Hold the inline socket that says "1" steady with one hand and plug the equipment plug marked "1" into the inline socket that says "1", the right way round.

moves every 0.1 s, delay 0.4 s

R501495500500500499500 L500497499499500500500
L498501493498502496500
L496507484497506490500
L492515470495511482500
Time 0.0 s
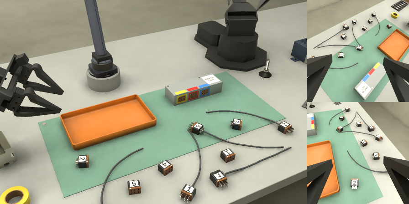C535 R456598385584554506509498400066 L555576458468562429407493536066

L488523455494516473500
L484529445493521466500
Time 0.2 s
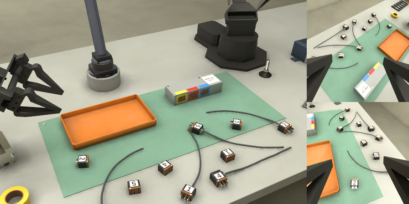C535 R456598385584554506509498400066 L555576458468562429407493536066

L481533438493525461486
L480534436493528459500
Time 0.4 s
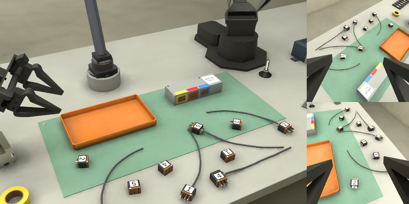C535 R456598385584555506509498400066 L555578456469563429408499539066

L481536436495530458500
L482535439496531458500
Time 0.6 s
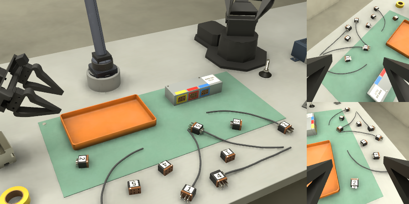C535 R456598385584555506509498400066 L554581451471565429411509544066

L483534442498531458500
L484532447500532459500
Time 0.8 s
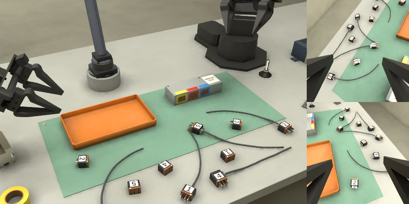C535 R456598385584555506509498400066 L551588440478569431424532557059

L486531451502533459500
L488529455504533460500
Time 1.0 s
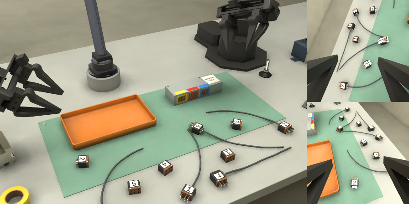C535 R456598385584555506509498400066 L549595431483572433444549567052

L490527459505533461500
L491525462506534461500
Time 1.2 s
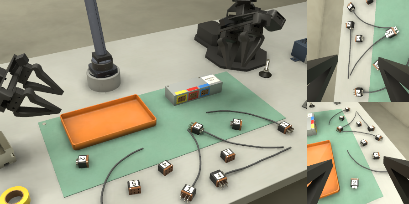C535 R456598385584555506509498400066 L547601422489576436468559574052

L492523465507534462500
L493522468509535463500
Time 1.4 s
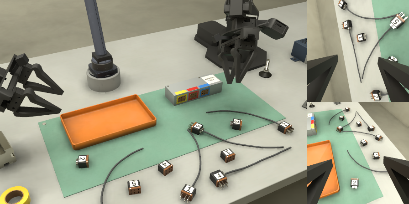C535 R456598385584555506509498400066 L545606415495579439496561579052

L494520471511535464500
L495517475512534467500
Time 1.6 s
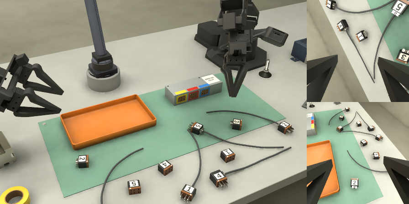C535 R456598385584555506509498400066 L543612410501581442523556579052

L497514480512531470500
L499512483509524477500
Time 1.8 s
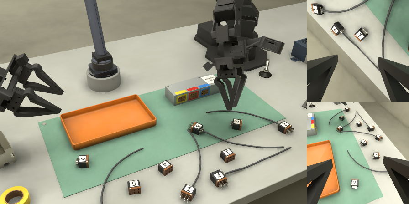C535 R456598385584555506509498400066 L543615406506583444543548576052

L500511484505516485500
L500507486502509492500
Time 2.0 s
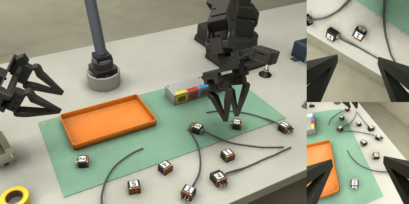C535 R456598385584555506509498400066 L542619402512584448565533568052

L500502489
hold
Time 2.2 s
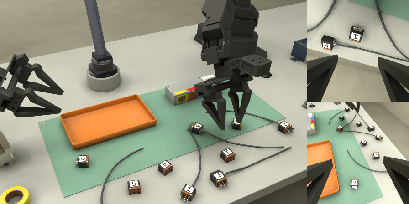C535 R456598385584555506509498400066 L542624398519586452584511554052

hold
L500494495
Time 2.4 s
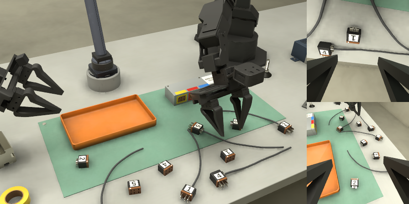C535 R456598385584555506509498400066 L542626396522586454588502547052

L495501498497502501500
L492509501497503502500
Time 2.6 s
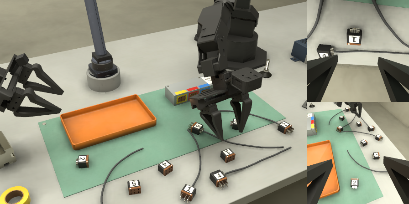C535 R456598385584555506509498400066 L542628396523586454589500545052

L493517501497503502500
L497522500
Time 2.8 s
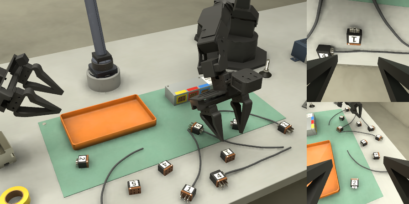C535 R456598385584555506509498400066 L542628395523586454589500545052

L501523497
L502523496
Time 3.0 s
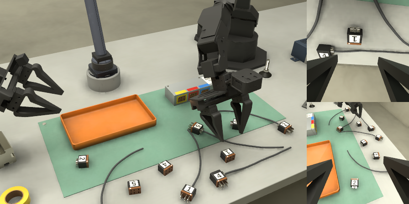C535 R456598385584555506509498400066 L542628395523586454589500545052

L503520495
L502517495
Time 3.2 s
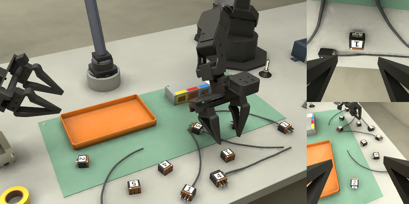C535 R456598385584555506509498400066 L541631395521585452590502543052

L502511496
hold
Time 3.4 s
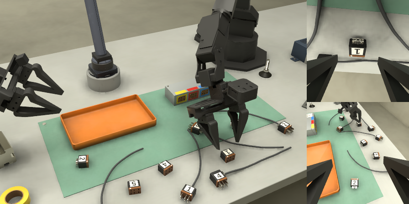C535 R456598385584555506509498400066 L541635395520585452591502542052

hold
hold
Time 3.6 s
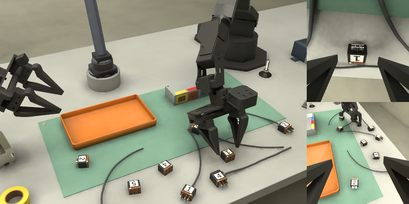C535 R456598385584555506509498400066 L541639395520585452591502542052

L501498499499500500460
L501498499499500500460
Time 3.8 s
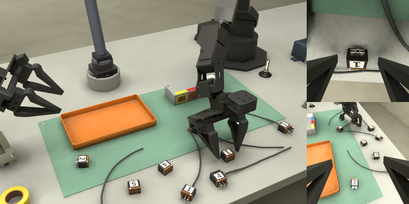C535 R456598385584555506509498400066 L541641394520585452591502542052

L501498499499500500460
L500497499499500501460
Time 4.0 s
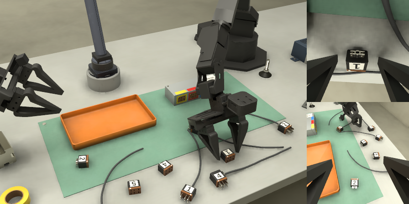C535 R456598385584555506509498400066 L541641394520585452591502542052

L500497499499500501467
hold
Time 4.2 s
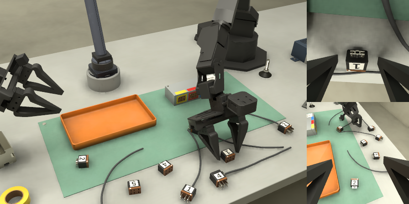C535 R456598385584555506509498400066 L541641394520585452591502542047

hold
hold
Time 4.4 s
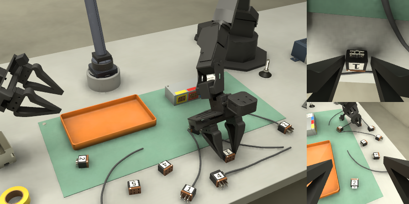C535 R456598385584555506509498400066 L541642394521585452591502542029

L495475498498500502500
L489454498496499503500
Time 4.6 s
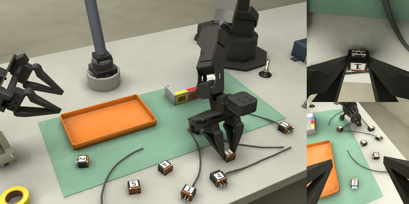C535 R456598385584555506509498400066 L541642394520585452591502542024

L476437502495498503500
L460426506494497503500
L445440512495497502500
L436464518497496501500
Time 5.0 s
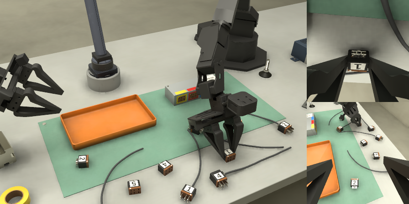C535 R456598385584555506509498400066 L541641394520586453591502542024

L434489520498496501500
L439508519499497500500
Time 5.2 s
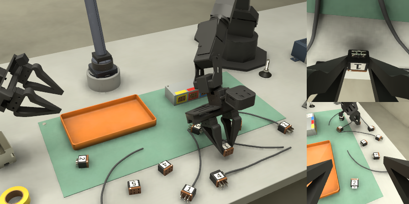C535 R456598385584555506509498400066 L539636395521586453590502544024

L455525515
L472528511
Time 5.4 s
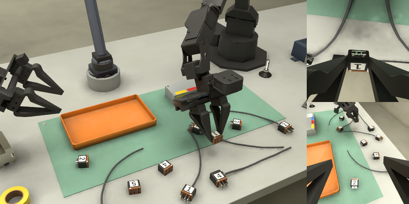C535 R456598385584555506509498400066 L531629398522586453589502546024

L485519505
L493509501
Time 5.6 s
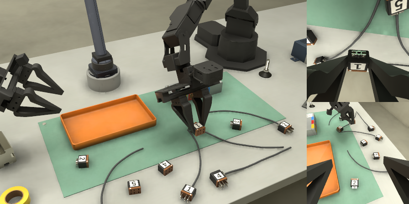C535 R456598385584555506509498400066 L521628401523586453588503548024

hold
hold
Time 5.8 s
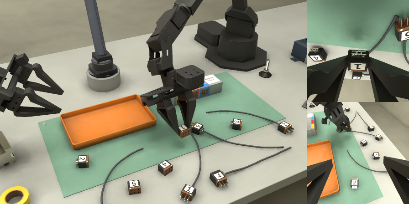C535 R456598385584555506509498400066 L514633404524586455587501549024

L499504499500501500500
L500510499
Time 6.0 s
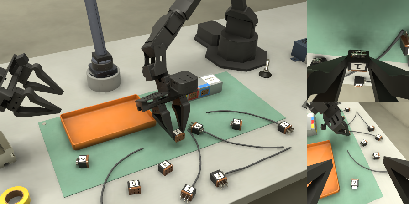C535 R456598385584555506509498400066 L512636405524586454587502549024

L500514500
L501513500
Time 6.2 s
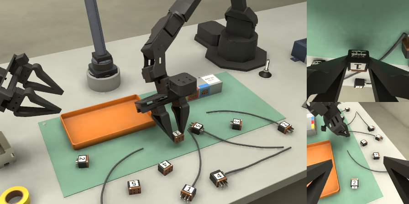C535 R456598385584555506509498400066 L512637405524586454587502549024

L501508499500500501500
hold
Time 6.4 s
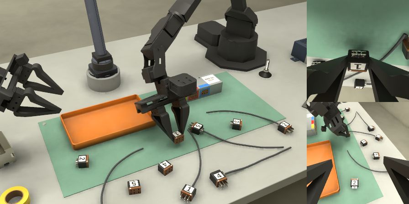C535 R456598385584555506509498400066 L512638405524586454587501549024

L501503499
hold
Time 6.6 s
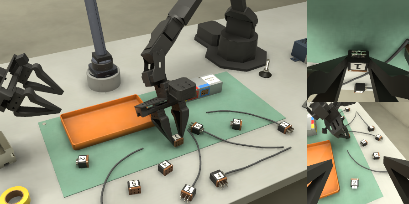C535 R456598385584555506509498400066 L512641405524586455587501548024

L501503499500500501528
hold
hold
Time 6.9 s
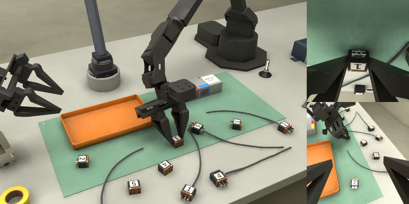C535 R456598385584555506509498400066 L512641405524586454587501548024

hold
hold
hold
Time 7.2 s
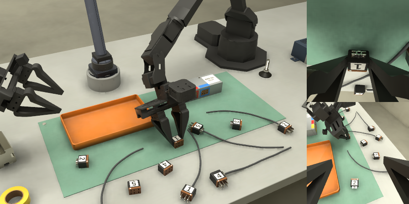C535 R456598385584555506509498400066 L512641405524586454587501548024

L498497498
L495477497498500503500
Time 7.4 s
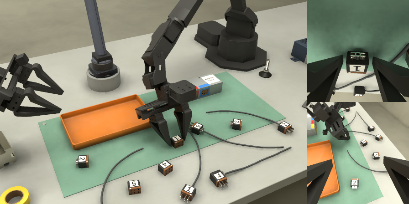C535 R456598385584555506509498400066 L512642405524586455587501548042

L493455496496499505500
L494439491494495508500
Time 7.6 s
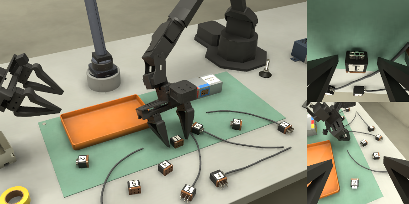C535 R456598385584555506509498400066 L512642405524586455587501548051

L498427483491489514500
L501431477488481522500
R503496500498500499500 L505442474486472530500
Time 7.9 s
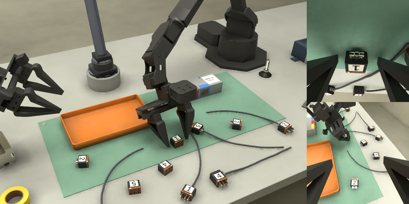C535 R456598385584555506509498400066 L512642406524586455587501549052

R512498504493498500500 L506452472486466535500
R522500509487496501486 L506458471486465536500
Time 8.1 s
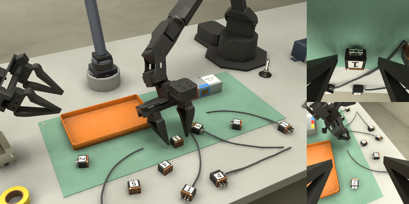C535 R456598385584555506509498400066 L512639406524587456587501550052

R532504514481494503500 L506467472489468533500
R538507518477492504500 L506475474491472529500
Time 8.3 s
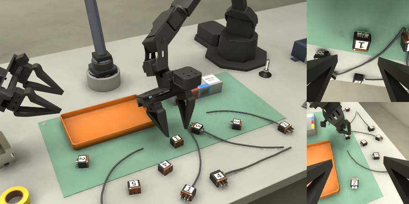C535 R456598385584555506509498400066 L512631404521587455582509556052

R541508520475490504500 L505481475494475525500
R541508521474488504500 L504483477495477523500
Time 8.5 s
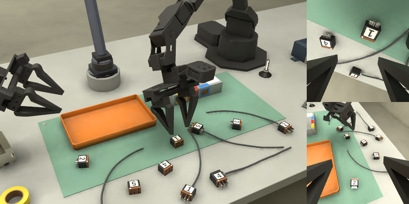C535 R456598385583555506509497400066 L513627400515587454568525569052

R539508520474487505500 L504485478496479521500
R538508520474487505500 L504489480496480520500
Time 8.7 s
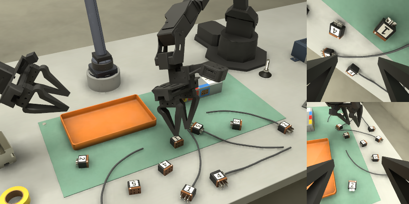C535 R460599387582557503512489401057 L515626397510587452548538579052

R537508519474487506500 L504490480497481519500
R542511521469483509500 L505491476497477523500
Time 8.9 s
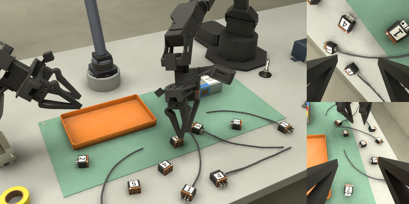C535 R465602390580561500516478404052 L516625394505587452531545584052

R548515524463479513500 L507491472498471529500
R552518526458476517500 L509493468499466533500
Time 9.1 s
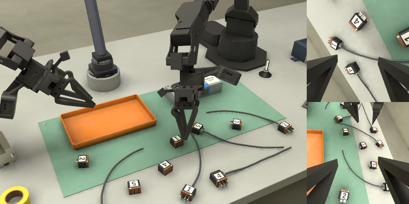C535 R471604393577563496523467408052 L516624391501587451516548586052

R552520527457474519500 L510495467501464536500
R548520526459473522500 L509497467503464536500
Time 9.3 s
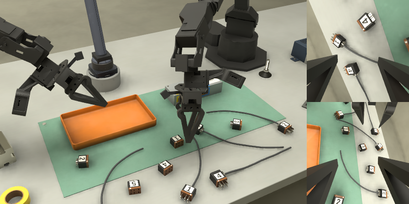C535 R476606396575566493529457414052 L517624389498587450502550587052

R543521524462473524500 L507498469504464536500
R538520521464473526500 L506499472505466535500
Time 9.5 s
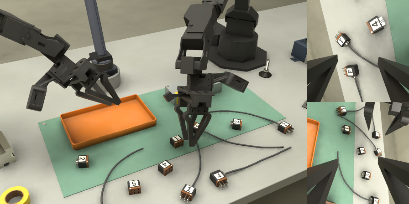C535 R482609399571569489540446426052 L518624386494586450483549586052

R534519518466473527500 L504500475505469532500
R530517515468472528500 L502502478503477524500
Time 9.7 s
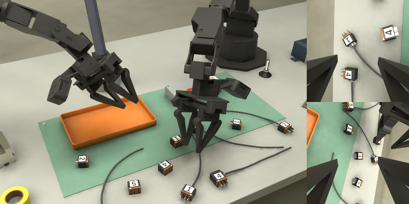C535 R488612402567572483552438441052 L519624382489585449464545582052

R527516512471472529500 L501505479
R522515509474474529500 L500503484499494507500
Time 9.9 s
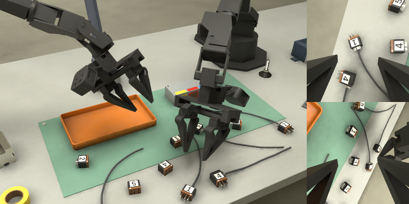C535 R497617406559577475571436471052 L521625377482584449436530571052

R518513506477476528500 L499499488
R515511501483482522500
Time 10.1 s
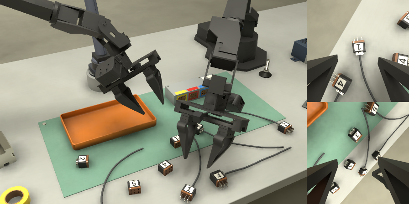C535 R502621409552579468583444495052 L522627374476582448420514559052

R513510497489489514500
R510506495494495507500 L500489494
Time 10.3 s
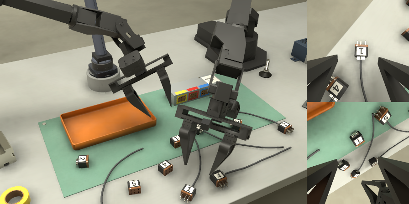C535 R506624411544581462590460517052 L522629372474581448414505551052

R507501496497498502500
hold
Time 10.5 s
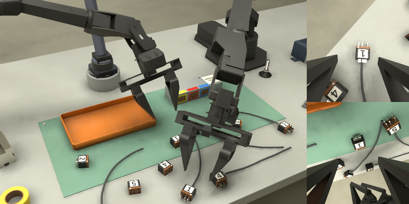C535 R508627412536582456591478535052 L522631370473581448413503550052

hold
R504501495499499499500 L494491494496500500500
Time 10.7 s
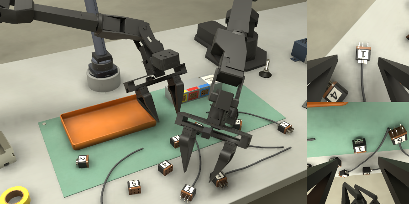C535 R510629412532582453590490543052 L522632370473581448413503550052

R505509492499498499500 L489494494496501500500
R507516489 L486500493496502500500
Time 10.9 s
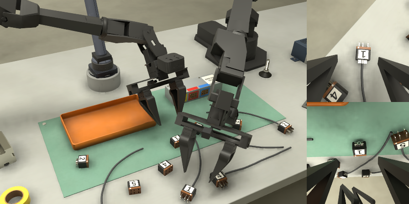C535 R511631411529582452589495545052 L522632370473581448413503550052

R508519488499498498500 L486505492
R511516488 L489509491497501501500
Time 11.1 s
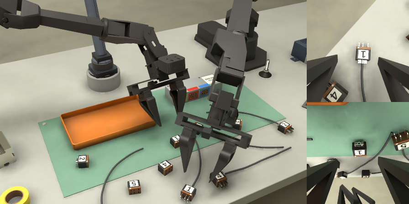C535 R511632411529582451589495545052 L522632370473581448413503550052

R514512490500499496500 L492510490
R513508492 L493508490
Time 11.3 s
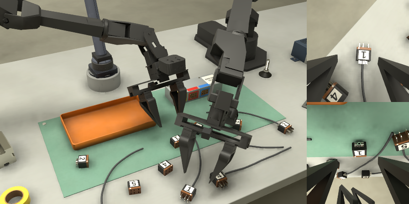C535 R511633411529582451589495546052 L521632370473581448413503549052

R512504494 L494505491
L495500492
